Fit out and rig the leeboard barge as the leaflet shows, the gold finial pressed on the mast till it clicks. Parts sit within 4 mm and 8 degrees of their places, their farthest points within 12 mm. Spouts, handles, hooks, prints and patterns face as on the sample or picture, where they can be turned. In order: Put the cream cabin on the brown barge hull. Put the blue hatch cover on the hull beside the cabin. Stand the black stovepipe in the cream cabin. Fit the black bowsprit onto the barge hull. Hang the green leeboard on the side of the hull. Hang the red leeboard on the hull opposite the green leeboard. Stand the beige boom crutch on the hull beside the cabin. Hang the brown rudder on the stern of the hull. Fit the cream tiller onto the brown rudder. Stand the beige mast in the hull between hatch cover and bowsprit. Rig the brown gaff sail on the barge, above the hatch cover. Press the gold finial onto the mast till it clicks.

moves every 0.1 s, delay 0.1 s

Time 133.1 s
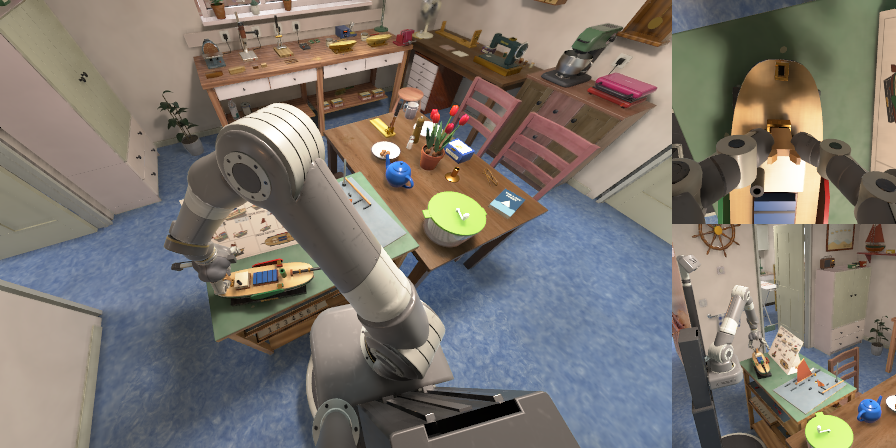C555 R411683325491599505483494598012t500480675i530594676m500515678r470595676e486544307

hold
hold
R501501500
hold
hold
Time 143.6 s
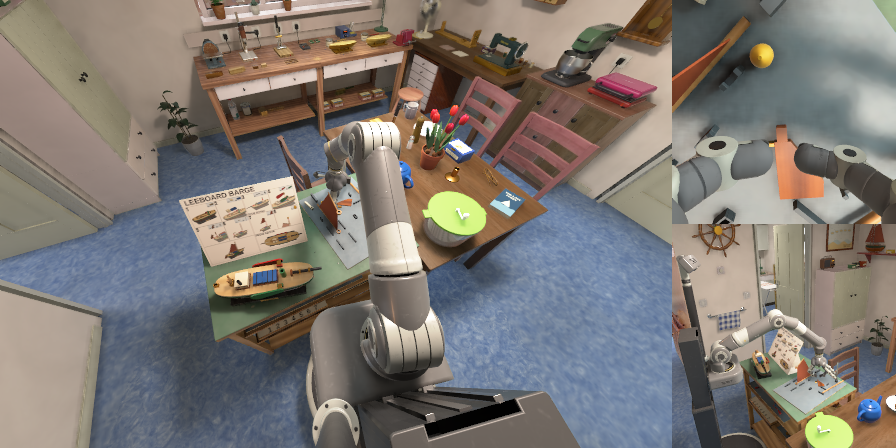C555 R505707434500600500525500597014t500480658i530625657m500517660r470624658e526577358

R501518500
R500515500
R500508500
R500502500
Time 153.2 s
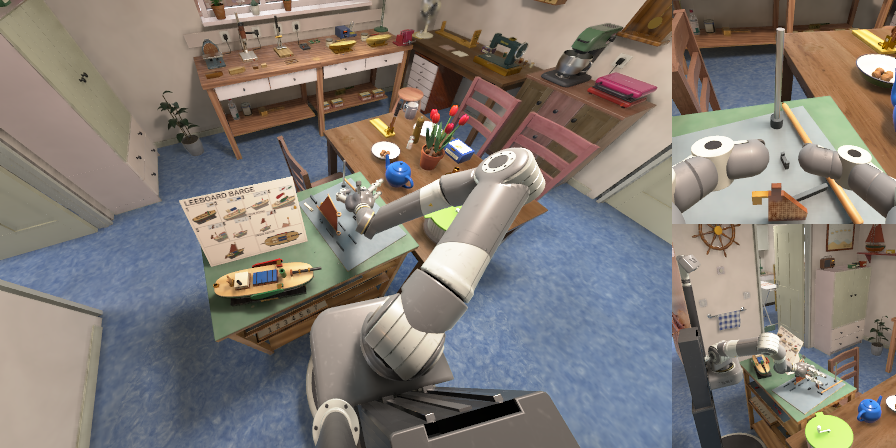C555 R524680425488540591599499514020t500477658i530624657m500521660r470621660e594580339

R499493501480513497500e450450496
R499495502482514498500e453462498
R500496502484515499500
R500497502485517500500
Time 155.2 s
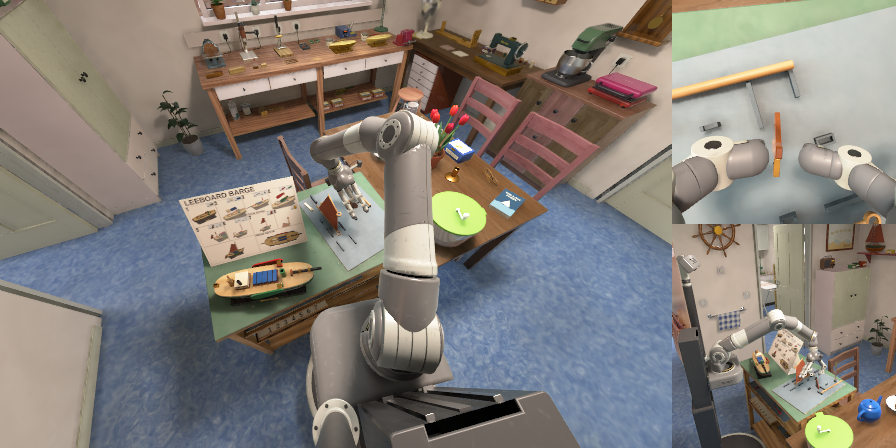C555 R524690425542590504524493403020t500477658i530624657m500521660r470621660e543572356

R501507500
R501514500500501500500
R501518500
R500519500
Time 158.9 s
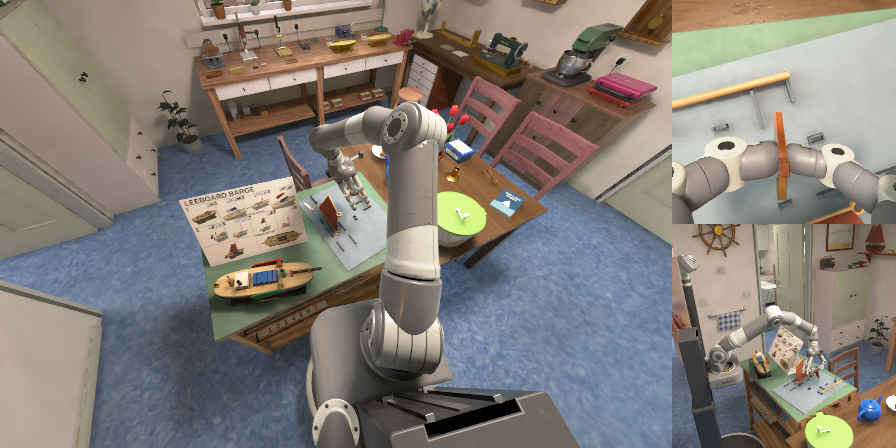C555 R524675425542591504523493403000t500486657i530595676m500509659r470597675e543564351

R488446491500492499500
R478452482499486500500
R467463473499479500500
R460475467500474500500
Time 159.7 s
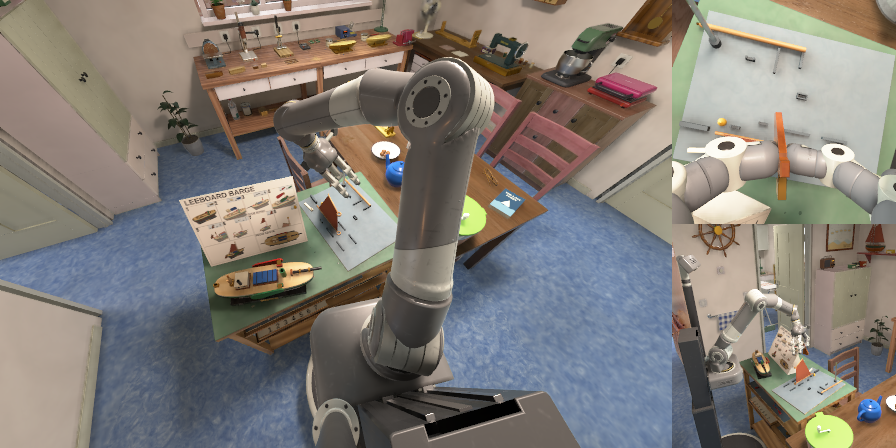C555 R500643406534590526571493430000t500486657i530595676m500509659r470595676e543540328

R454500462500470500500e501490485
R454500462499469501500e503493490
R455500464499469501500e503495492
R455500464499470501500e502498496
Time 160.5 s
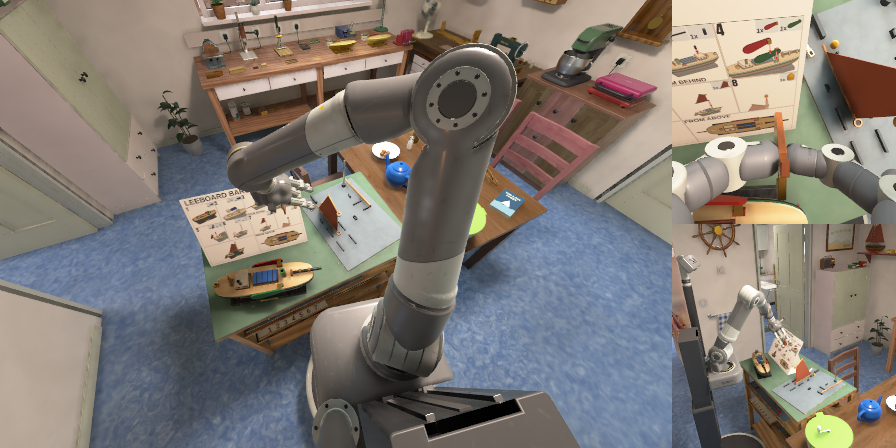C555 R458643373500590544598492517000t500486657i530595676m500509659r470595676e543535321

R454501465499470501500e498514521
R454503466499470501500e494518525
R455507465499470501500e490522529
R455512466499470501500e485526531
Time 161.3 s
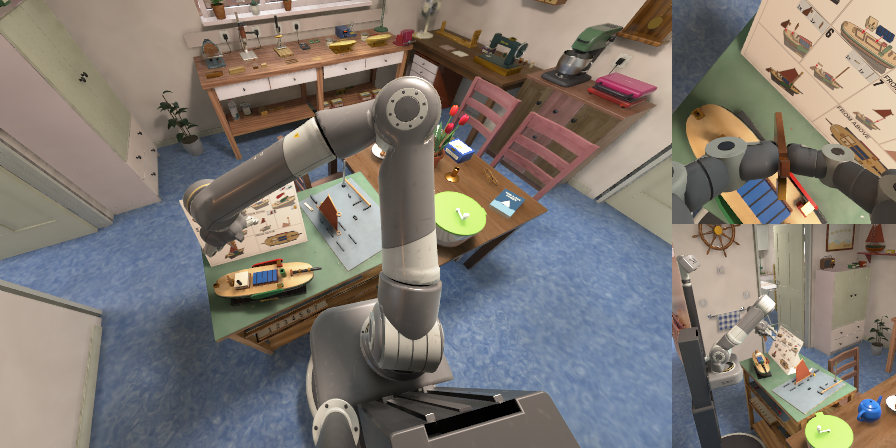C555 R417651342466590526546492588000t500486657i530595676m500509659r470595676e532554343

R464538473500476500500e468544525
R465539474500477501500e468546521
R466539475499478501500e469546517
R468537477499479501500e471546513
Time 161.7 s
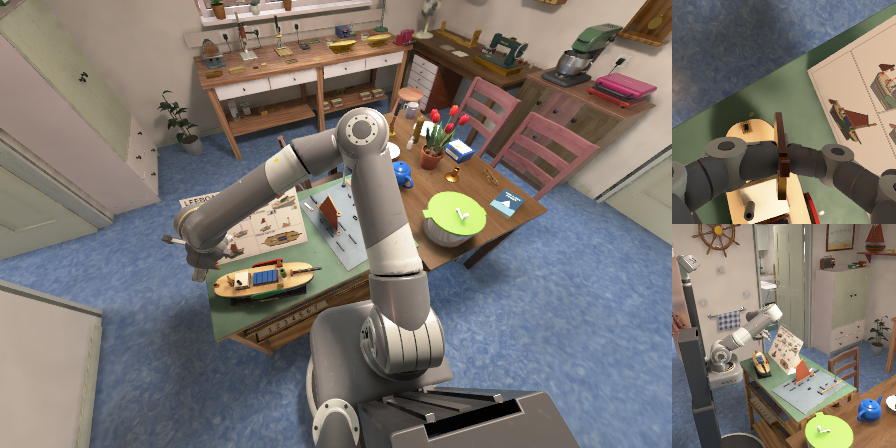C555 R401667329459591511510492599000t500486657i530595676m500509659r470595676e517572354

R476531482500484501500e477537508
R485525488500489500500
R495521495
R502520499500499501500
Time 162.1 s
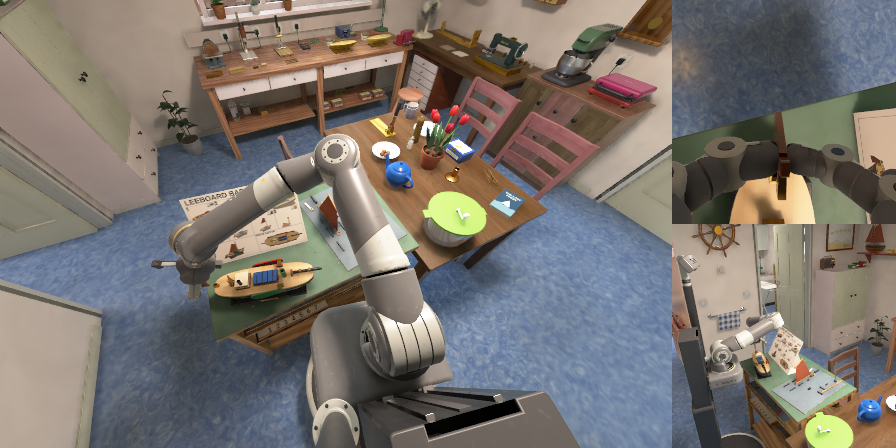C555 R389681321458591500484493598000t500486657i530595676m500509659r470595676e506588357

R504519500
R504516501
R503510500e501509503
Re501505502
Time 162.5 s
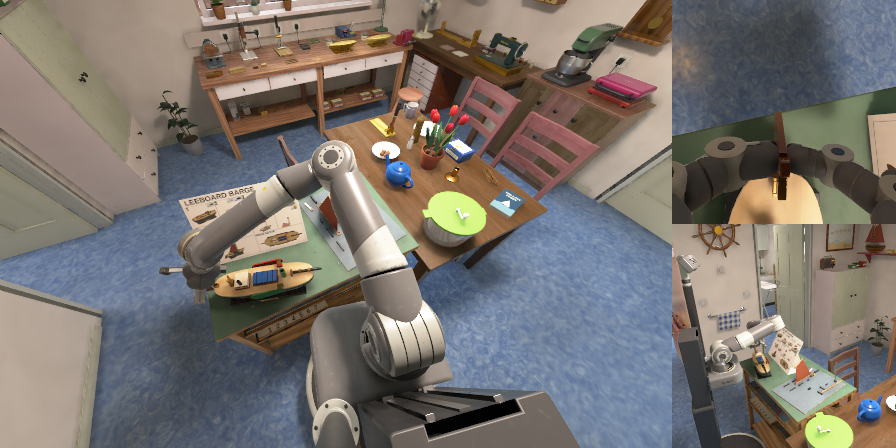C555 R390689320457590499483493598000t500486657i530595676m500509659r470595676e505592358

hold
hold
R501501501500501500500
R502502502
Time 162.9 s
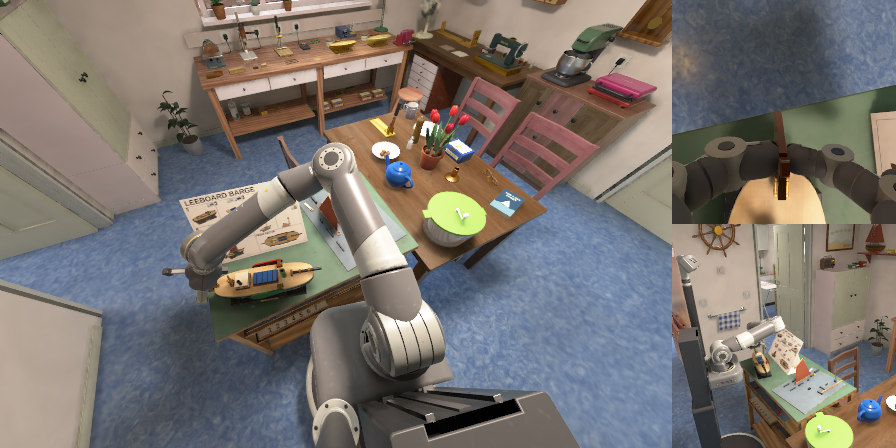C555 R391690320457590499483493598000t500486657i530595676m500509659r470595676e505594359

R503503503501502500500
R503503502
R502501501
hold
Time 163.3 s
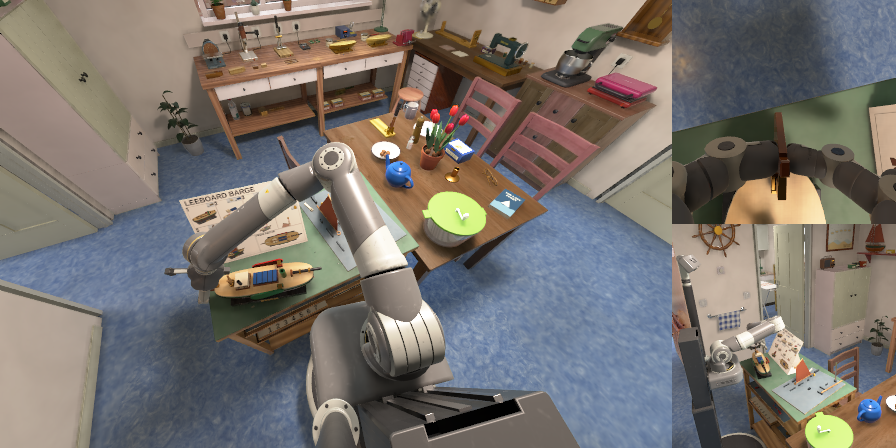C555 R392691321457590501485492599000t500486657i530595676m500509659r470595676e505593359

hold
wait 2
R500500500
R500500499
R500501499
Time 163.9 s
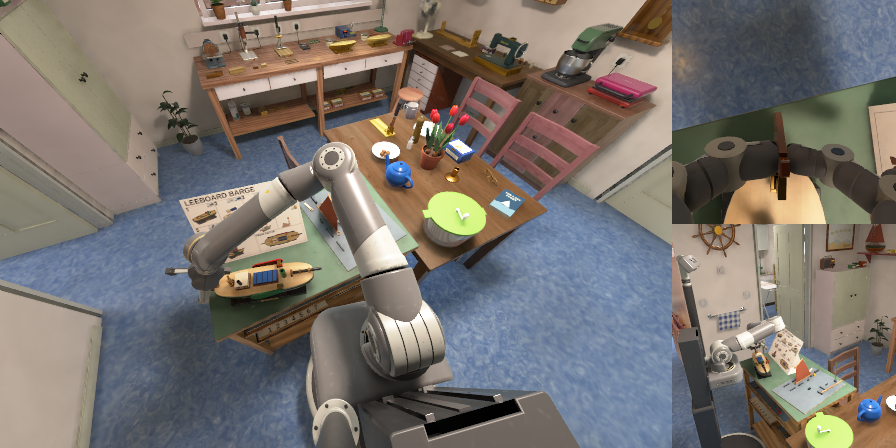C555 R392691321457590501485492599000t500486657i530595676m500509659r470595676e506593359

hold
R500502500
R500502500
R500502500
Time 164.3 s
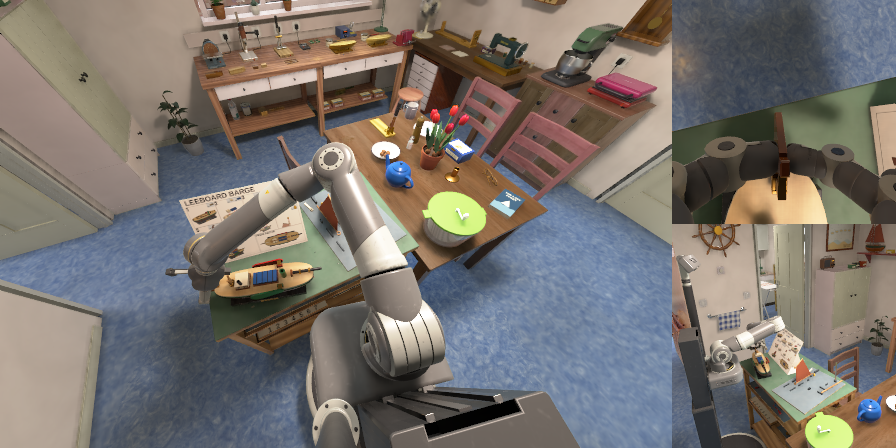C555 R392692321457590501485492599000t500486657i530595676m500509659r470595676e505594359

R500502500
R500503500
R500503500
R500504500
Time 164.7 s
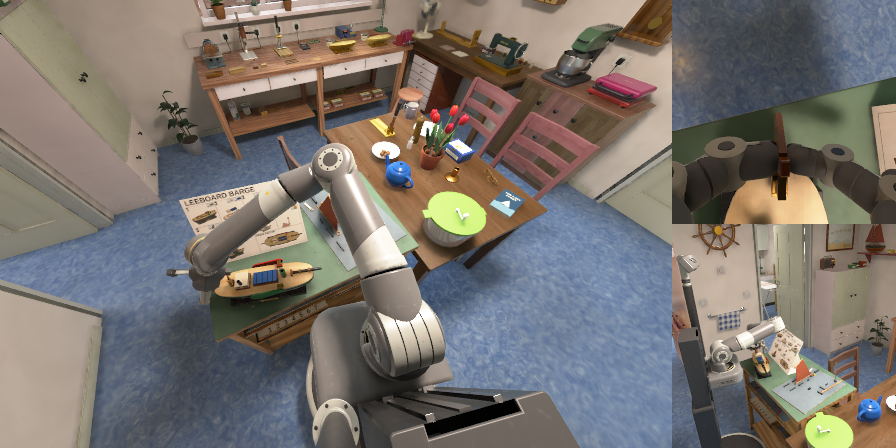C555 R392693321457590501485492599000t500486657i530595676m500509659r470595676e505594359

R501505499
R500505499
R500504500
R500503500
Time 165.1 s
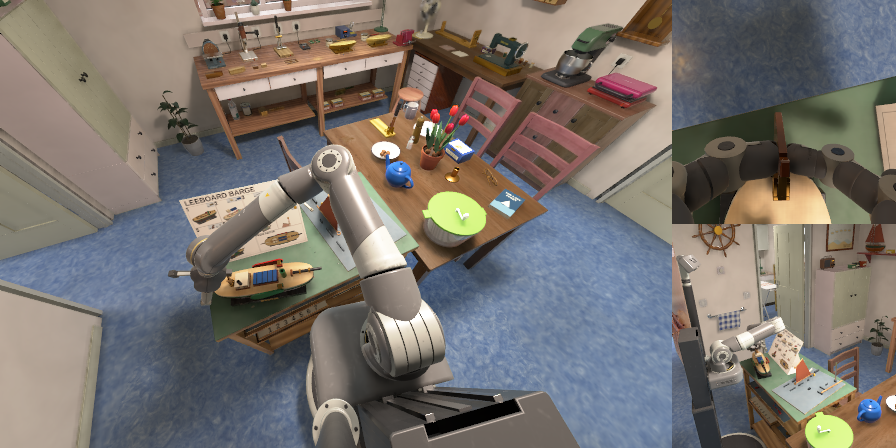C555 R392695321457590501485492599000t500486657i530595676m500509659r470595676e505595359

hold
hold
Rt500504498m500492496
Rt500502500m500497499
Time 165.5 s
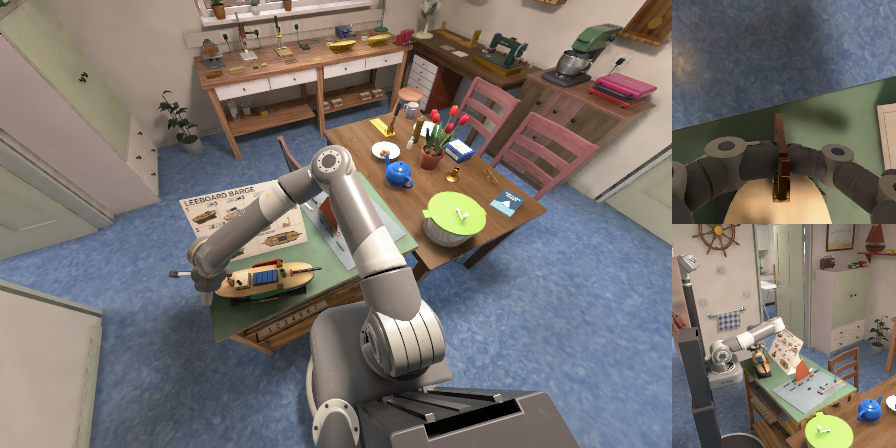C555 R392696321457590501485492599000t500486657i530595676m500509659r470595676e504596359

Rt500499500m500501500
Rt500498500m500502500
R500500500t500496500m500503500
Rt500495500m500504500
Rt500494500i500514492m500507500r500515492
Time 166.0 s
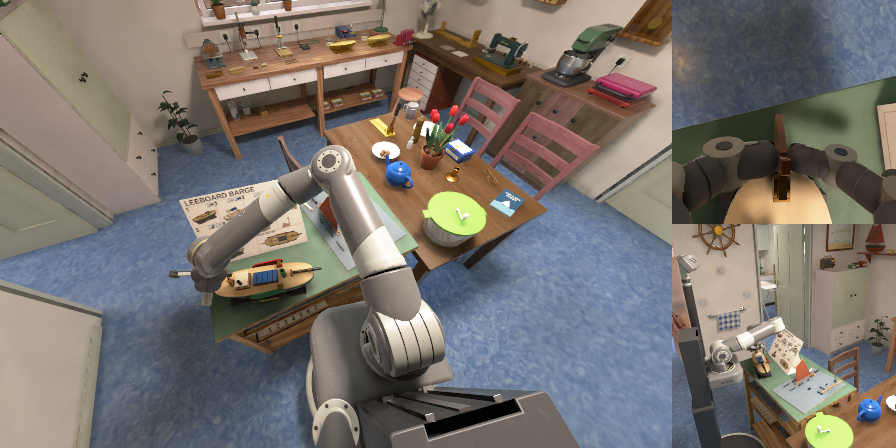C555 R392696321457590501485492599005t500484657i530595676m500512660r470595676e504596359

Rt500497500i500517491m500505500r500517491
Rt500499500i500517490r500517490
Ri500516489r500516489
Ri500513490r500514489
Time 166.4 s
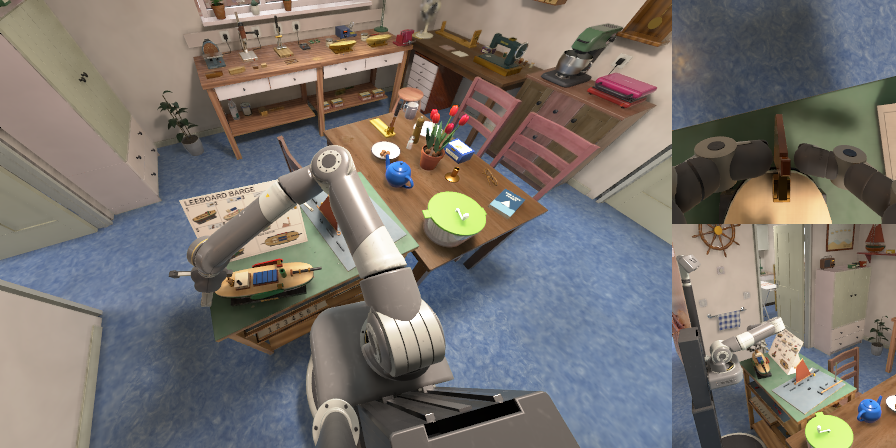C555 R392696321457590501485492599015t500480657i530610669m500518660r470610668e504596359

Ri500511491
Rr500506495
Ri500503497
hold
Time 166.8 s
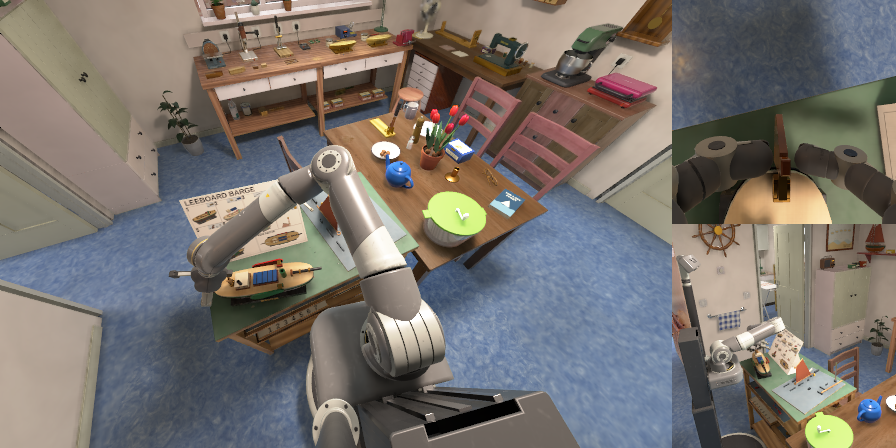C555 R392696321457590501485492599015t500480658i530623658m500518660r470623658e504596359

R500498500i500501499
R500489500e502495499
R502478501500501500500e505487498
R510469504500503499500e513478498
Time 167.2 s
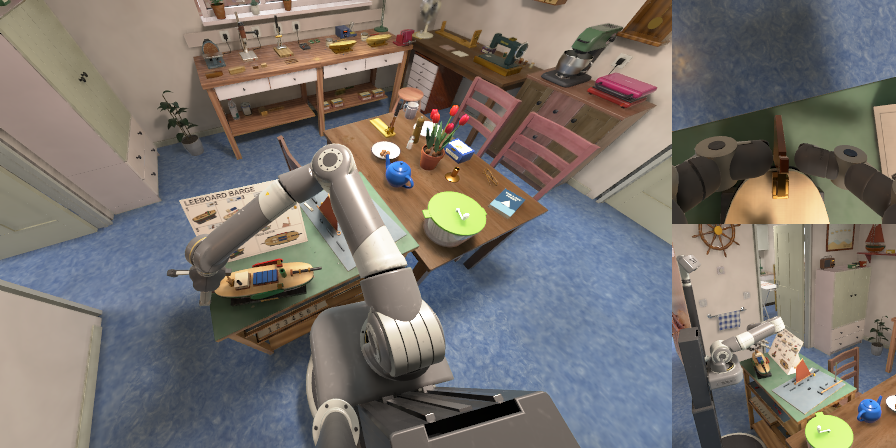C555 R392692321457590501485492599015t500480658i530624657m500518660r470624657e505594359

R520464510500504498500e522471498
R532463515500506497500e532466497
R541465520500508496500e539464495
R545468522499510496500e545467494
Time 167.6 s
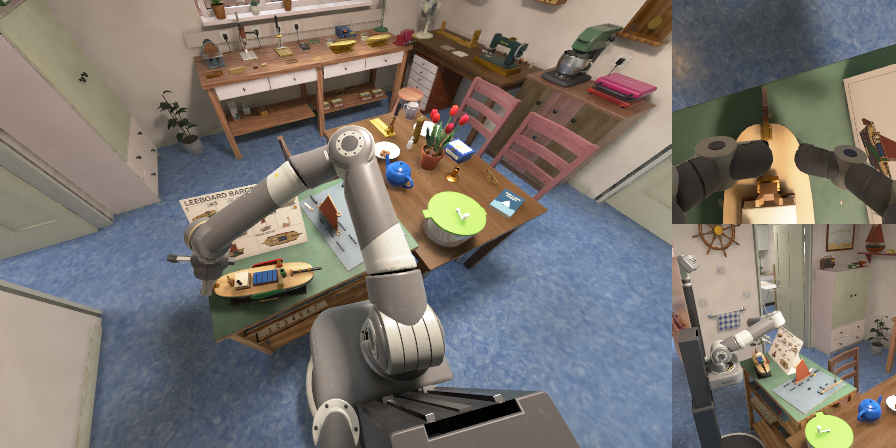C555 R402677326460591505493492599015t500480658i530624657m500518660r470624657e515582358

R547470524499510495500e545470491
R547474529499510495500e543474489
R546479532499511495500e543479489
R546485536499512494500e540485490
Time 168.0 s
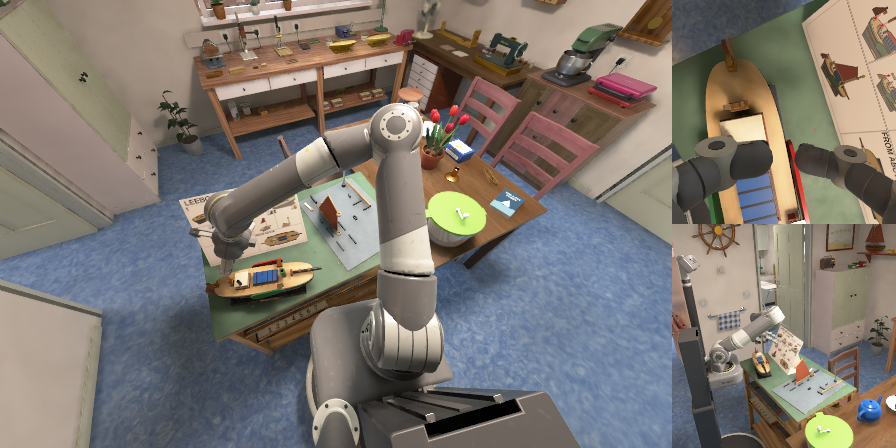C555 R423664338466594510509493599015t500480658i530624657m500518660r470624657e535569354

R545489539498512494500
R543494542498512495500
R543498544498512495500
R541499545498512495500e526499493
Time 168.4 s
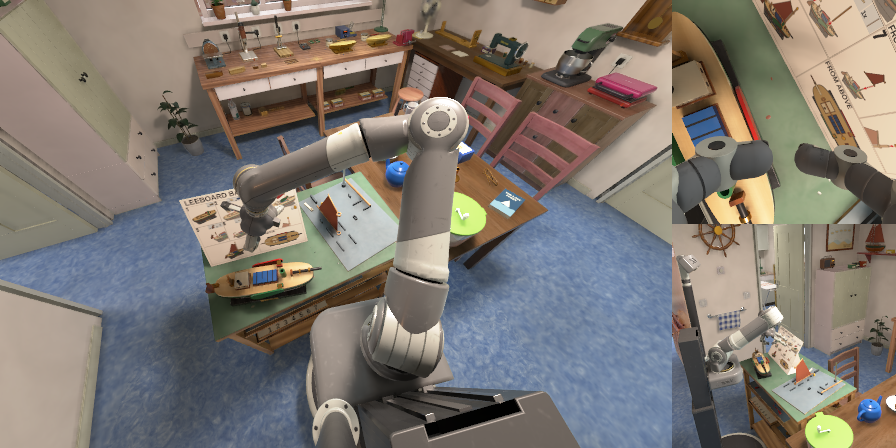C555 R443660355475596513526494596015t500480658i530624657m500518660r470624657e552564349

R539499547498512495500e521501495
R536500549498512495500e515502497
R533500550498512495500e510503499
R531501551498512495500e505505501
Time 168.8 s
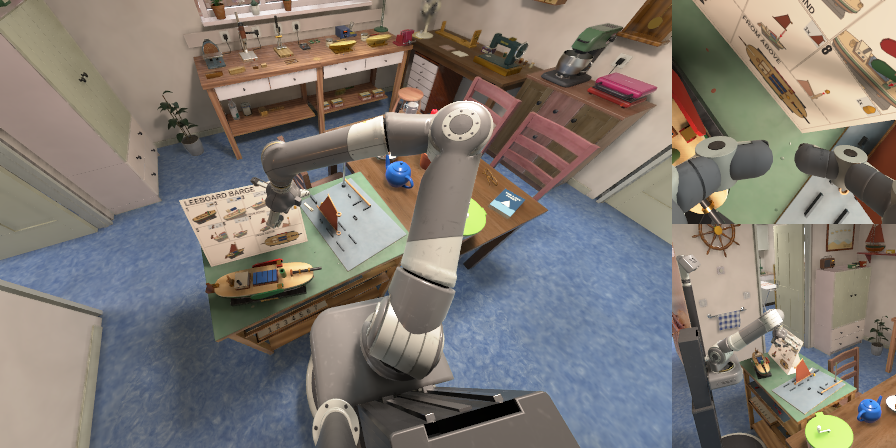C555 R460660376484598513543496590015t500480658i530624657m500518660r470624657e563564347

R529500553498512495500e502507504
R527500554498512496500
R526501555498512496500
R525504555498511496500
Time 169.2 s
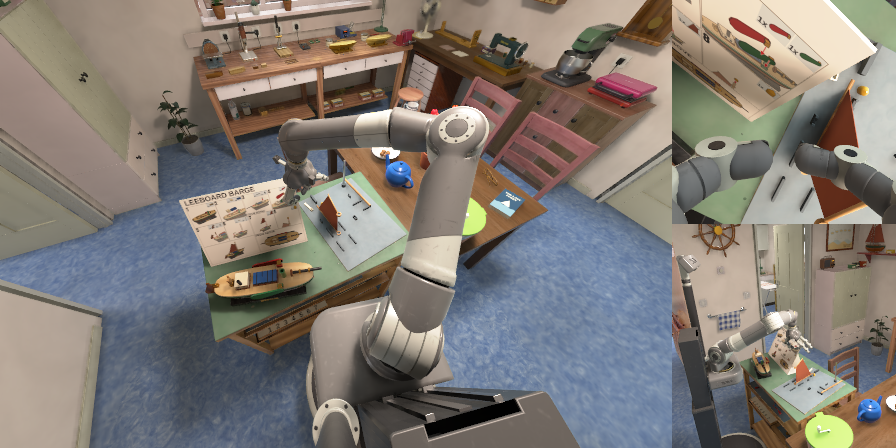C555 R473660400492599511559496581015t500480658i530624657m500518660r470624657e564568349

R523509553498510496500
R520523548499510497500
R516537539499508498500e490531518
R510549524500505498500e494534516
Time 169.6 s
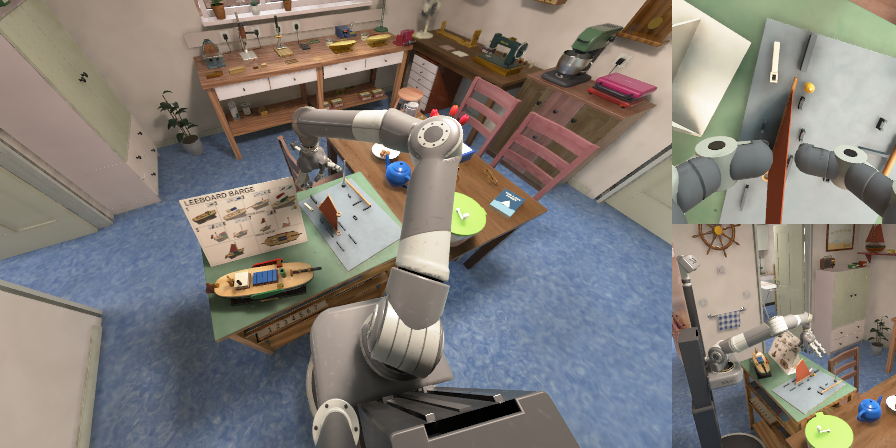C555 R483667422498600507571496571015t500480658i530624657m500518660r470624657e559575355

R504557511
R499558502
R497554499
R491542497
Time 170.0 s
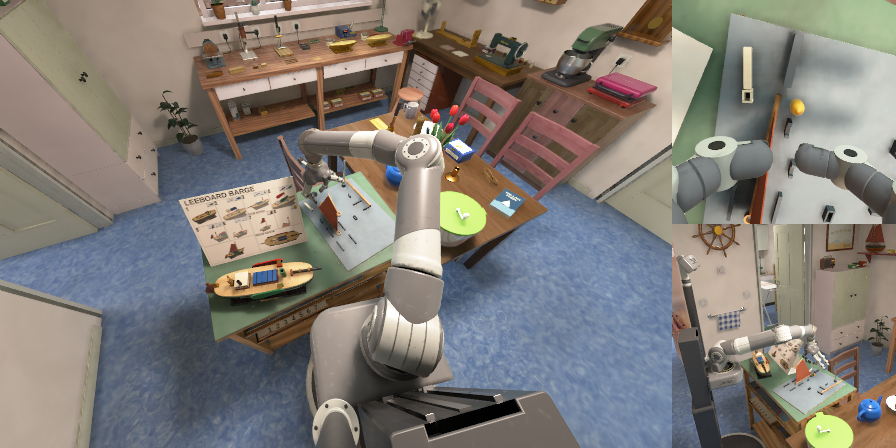C555 R485691427500600506573495569015t500480658i530624657m500518660r470624657e556590361

R485529496
R482519495
R483513495
R489507497
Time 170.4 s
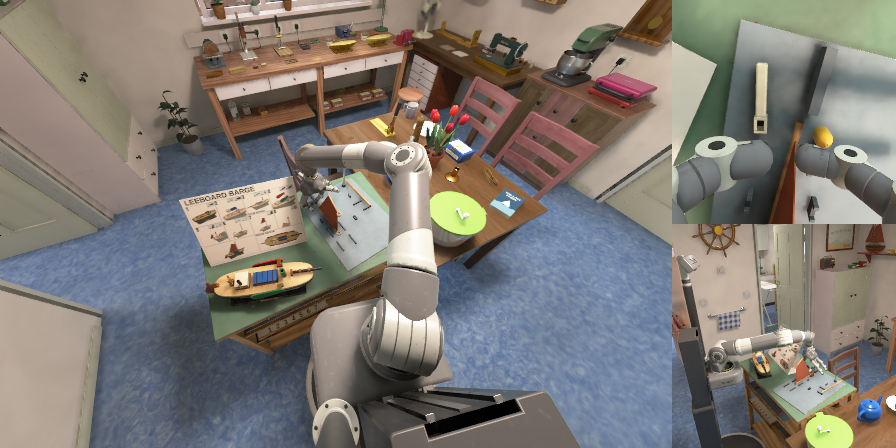C555 R479703426500600507572495569015t500480658i530624657m500518660r470624657e552597364

hold
hold
hold
R498505498
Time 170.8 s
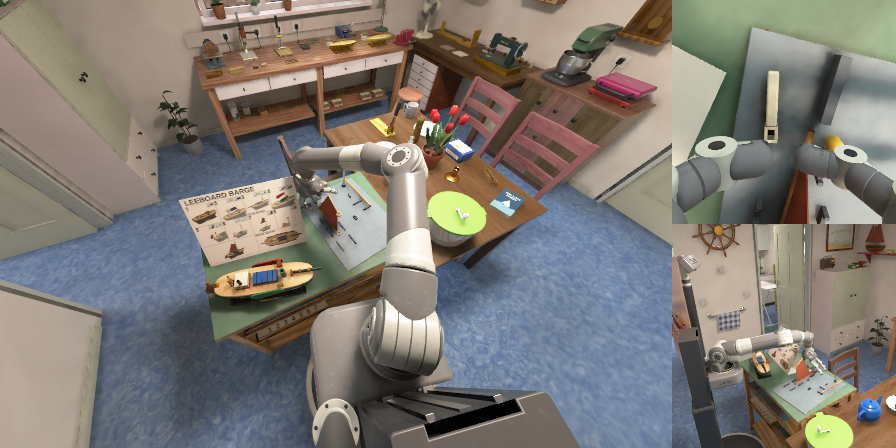C555 R477705425500600508573495569015t500480658i530624657m500518660r470624657e550598365

R496510496499501500500e500508501
R497512496
R498512498
R499512499
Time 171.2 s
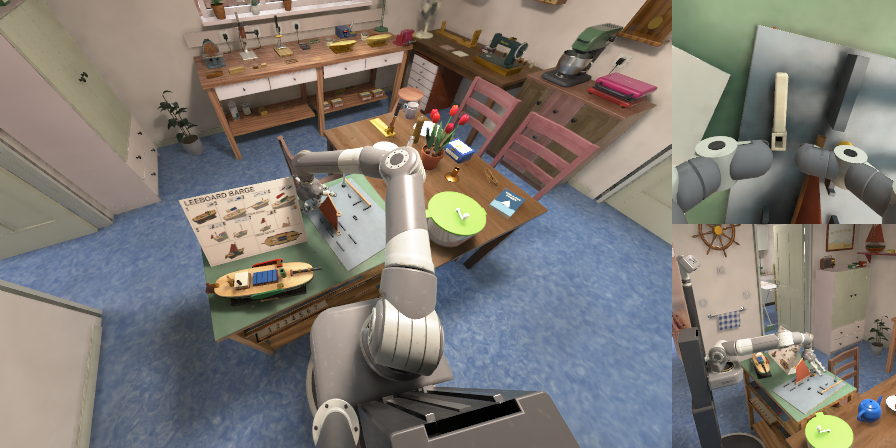C555 R476709424500600506573495568015t500480658i530624657m500518660r470624657e549601365

R499511500
R500506500
hold
hold
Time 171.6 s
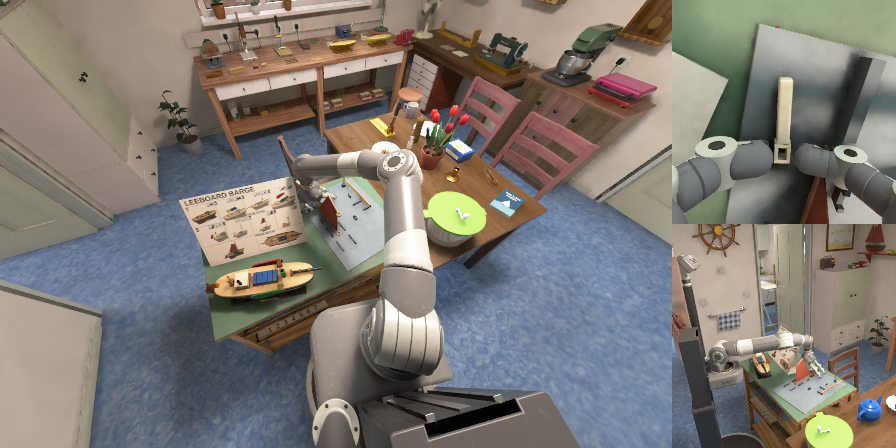C555 R476713424500600506573495568015t500480658i530624657m500518660r470624657e548604366

Rt500504500m500496500
Rt500505500m500495500
R500500500
Rt500504500m500495500
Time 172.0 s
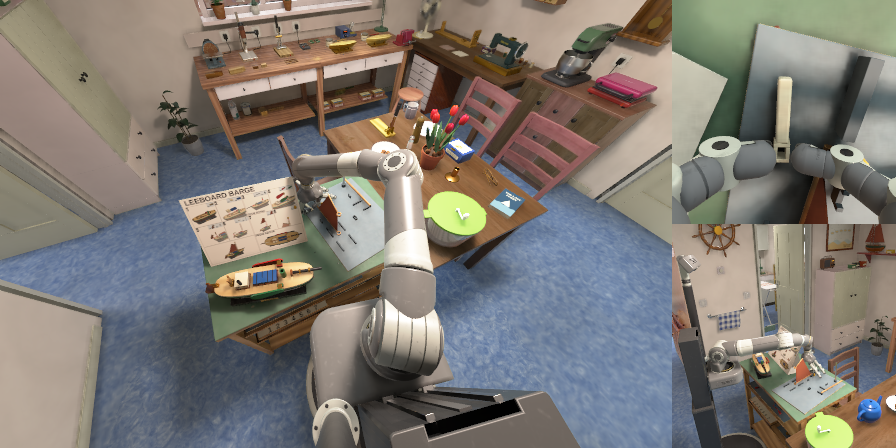C555 R476712424500600507573495568008t500483658i530624657m500514660r470624657e549604366

Rt500503500m500495500
Rt500499500m500499499
Rt500501498i500497503m500496497r500497503
Ri500494505r500493506
Rt500503498i500493506m500495498
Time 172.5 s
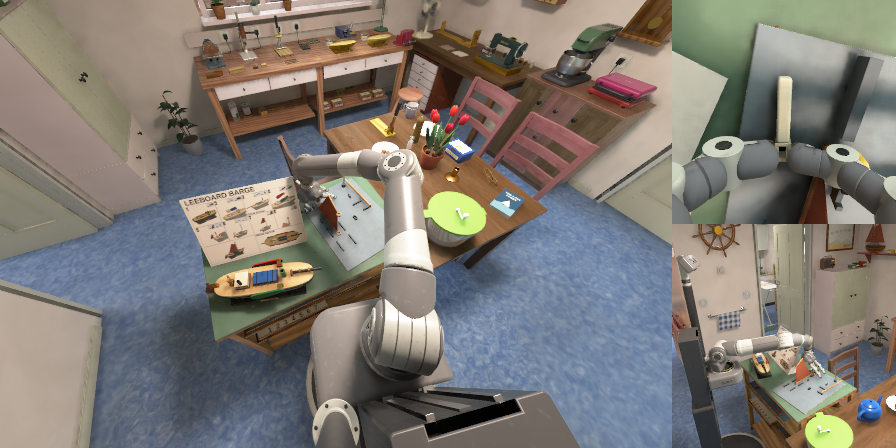C555 R476712424500600507573495568005t500484658i530624657m500512660r470624657e549603366

Ri500492506r500492506
Rt500504498i500492506m500495498r500492506
Ri500492506m500494497r500492506
Ri500492505r500492505
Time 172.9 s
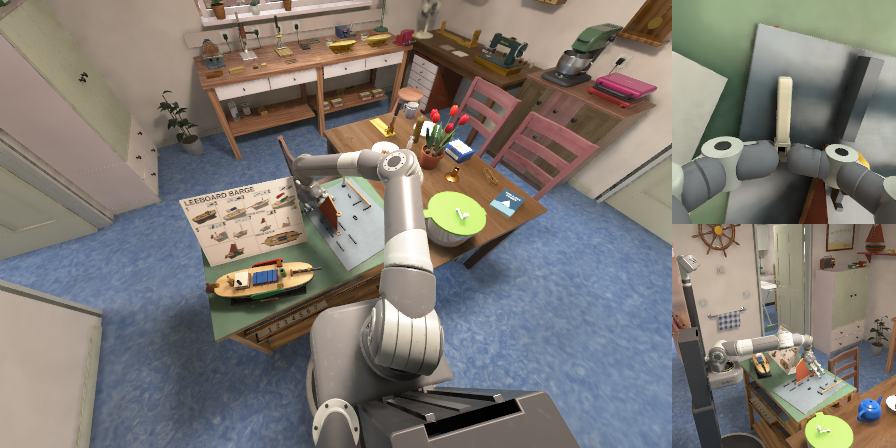C555 R476712424500600507573495568005t500484657i530615664m500512659r470615665e549604366

Ri500492505r500492505
Ri500492505m500494498r500492505
R500499500i500492505r500492505
R500494500i500492505r500493504
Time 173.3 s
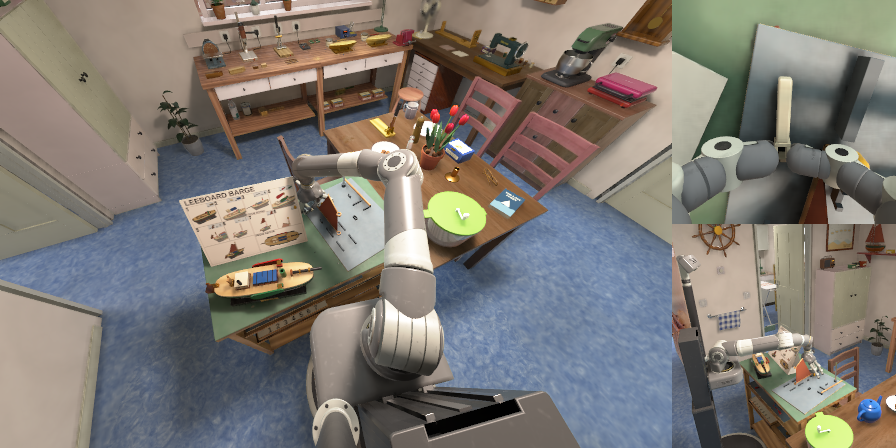C555 R476712424500600507573495568005t500484657i530606670m500512659r470606671e549604366

R501488500t500505498i500493504m500494497
R504483502
R508481503r500498501
R513481505
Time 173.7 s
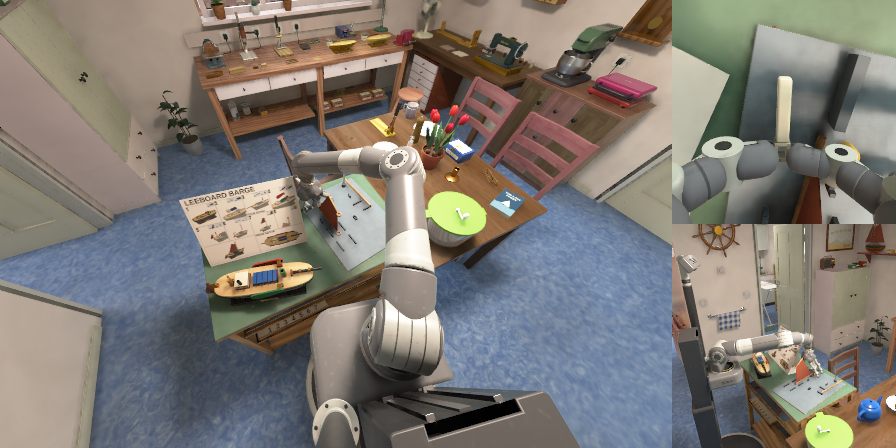C555 R476708424500600507573495568005t500484658i530598675m500512660r470599675e550601365

R517481507
R516484507
R512488505
R506494503500500500500
